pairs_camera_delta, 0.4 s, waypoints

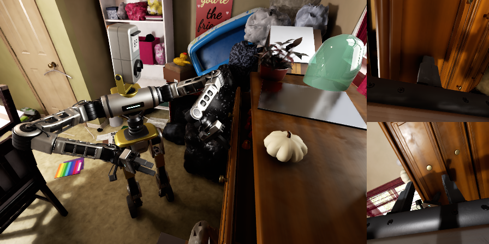R -130 190 715, 93 26 -25, 1 67 74, 55. L 198 111 804, 73 68 7, -55 53 65, 0. Camera 642, -1 -80 -60

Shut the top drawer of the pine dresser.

R: position x=+0 y=+0 z=+0 rotation rx=-0.4 ry=+0.1 rz=+0.2 | L: position x=+60 y=+9 z=-12 rotation rx=+0.1 ry=-0.5 rz=-0.2
